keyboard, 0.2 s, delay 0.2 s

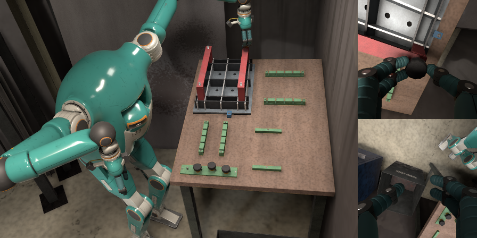R -327 1008 767, 0 100 0, -22 0 97, 39, tips 0 -29 146, 12 27 147, -12 27 147. L 159 1093 1601, 0 100 0, -11 0 99, 25, tips 0 21 145, 12 -20 146, -12 -21 146. Base. Camera 1267, -10 69 71, 99 14 0

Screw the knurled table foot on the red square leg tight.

L> e24 j1 x15 thumb 0 -1 -1 index 0 2 -1 middle 0 1 0
